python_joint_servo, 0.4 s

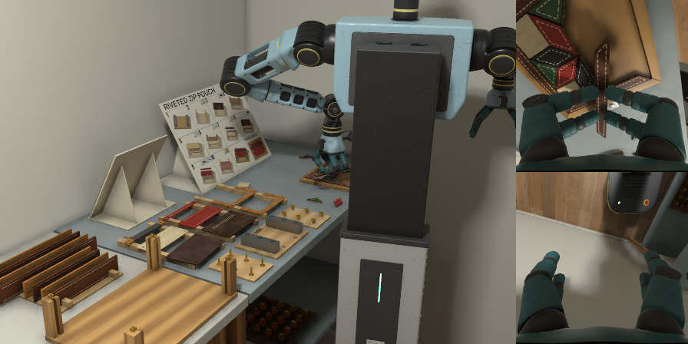R joints 29 85 -41 142 78 -86 -35, 305 -275 195, 0 0 -100, 0 100 0, 112, tips 19 -66 131, 19 66 131, -19 66 131, -19 -66 131. L joints 35 64 -83 131 -137 76 -61, 264 202 33, 0 1 -100, -69 -73 0, 5, tips 19 10 109, 19 -11 109, -19 -11 109, -19 10 109. Torso joints 841. Base. Camera -1571 -73 739, 90 25 -35, 27 -96 0
right.servo_j([0.509, 1.491, -0.723, 2.484, 1.359, -1.498, -0.604])
right.gripper.move(0.112)
right.move_thumb(0.019, -0.066, 0.131)
right.move_index(0.019, 0.066, 0.131)
right.move_middle(-0.019, 0.066, 0.131)
right.move_ring(-0.019, -0.066, 0.131)
left.servo_j([0.608, 1.116, -1.444, 2.293, -2.392, 1.319, -1.066])
left.gripper.move(0.005)
left.move_thumb(0.019, 0.010, 0.109)
left.move_index(0.019, -0.011, 0.109)
left.move_middle(-0.019, -0.011, 0.109)
left.move_ring(-0.019, 0.010, 0.109)
torso.move(0.841)
base.move(0.000, 0.000, 0.000)

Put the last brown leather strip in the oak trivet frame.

right.servo_j([0.509, 1.494, -0.724, 2.487, 1.360, -1.495, -0.602])
left.servo_j([0.590, 0.771, -1.366, 2.077, -2.416, 1.459, -0.589])
left.gripper.move(0.000)
left.move_thumb(0.019, 0.005, 0.105)
left.move_index(0.019, -0.004, 0.104)
left.move_middle(-0.019, -0.004, 0.104)
left.move_ring(-0.019, 0.003, 0.104)
